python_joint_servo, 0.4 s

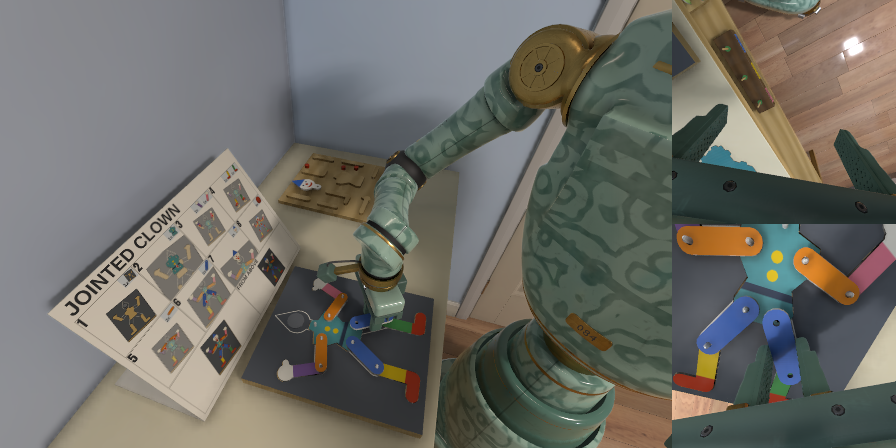R joints 20 37 -31 122 93 -139 -65, 359 -232 53, 1 0 -100, -30 -95 0, 25. L joints 106 32 -111 115 -114 86 -124, 412 119 178, 0 0 -100, 0 100 0, 110. Torso joints 338. Base. Camera 596 7 603, -39 -61 -69, -85 53 1
right.servo_j([0.345, 0.638, -0.541, 2.127, 1.628, -2.424, -1.127])
right.gripper.move(0.025)
left.servo_j([1.855, 0.566, -1.933, 2.004, -1.994, 1.503, -2.168])
left.gripper.move(0.110)
torso.move(0.338)
base.move(0.000, 0.000, 0.000)

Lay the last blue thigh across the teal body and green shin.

right.servo_j([0.329, 0.629, -0.535, 2.118, 1.597, -2.407, -1.154])
right.gripper.move(0.023)
